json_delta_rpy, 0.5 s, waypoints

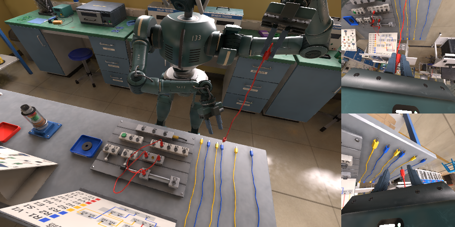R 365 235 101, 46 45 -77, -70 71 -1, 48. L 360 300 491, 62 -22 -76, 34 94 0, 13. Base. Camera 860 143 710, -65 -17 -74, -27 96 1

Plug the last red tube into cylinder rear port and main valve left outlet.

{"right": {"position": {"x": 35.3, "y": 45.5, "z": -11.4}, "rotation": {"roll": -0.8, "pitch": 1.9, "yaw": 0.3}, "grip": 0.28}, "left": {"position": {"x": 0.0, "y": 0.2, "z": 0.0}, "grip": 0.00}, "base": {"forward": 0.1, "left": 0.0, "turn_left": 0.0}}
